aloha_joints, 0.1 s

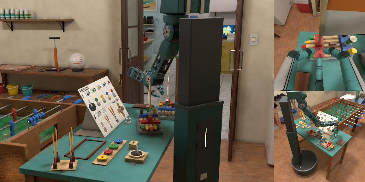R joints 2 28 68 -69 -98 -131, 454 -190 133, -46 -47 -76, -33 88 -34, 27, tips 0 -22 152, 19 11 152, -19 11 153. Torso joints 758. Base. Camera -1272 1100 668, 82 -52 -23, -54 -84 -1
[0.043, 0.497, 1.187, -1.212, -1.710, -2.285, 0.18, 0.000, -0.022, 0.152, 0.019, 0.011, 0.152, -0.019, 0.011, 0.153, 0.758, 0.000, 0.000, 0.000]

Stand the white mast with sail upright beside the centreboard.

[0.005, 0.564, 1.070, -1.205, -1.727, -2.223, 0.18, 0.000, -0.022, 0.152, 0.019, 0.011, 0.152, -0.018, 0.010, 0.152, 0.758, 0.000, 0.000, 0.000]
